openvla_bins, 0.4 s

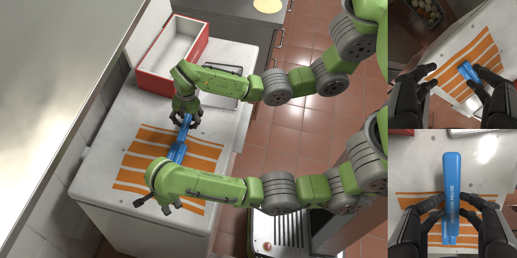R -26 -28 1236, 0 54 84, 97 22 -14, 23, tips 18 -19 146, 18 20 146, -18 20 146, -18 -20 146. L -93 196 1022, -11 34 93, -53 -81 23, 69, tips 18 47 147, 18 -38 147, -18 -38 147, -18 38 147. Base. Camera 1108, -1 -55 -84

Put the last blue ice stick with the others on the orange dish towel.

102 188 91 127 133 132 18 128 128 128 128 128 128 128 128 128 128 128 128 126 136 130 109 142 179 105 128 125 127 128 130 127 128 130 127 128 126 127 128 128 128
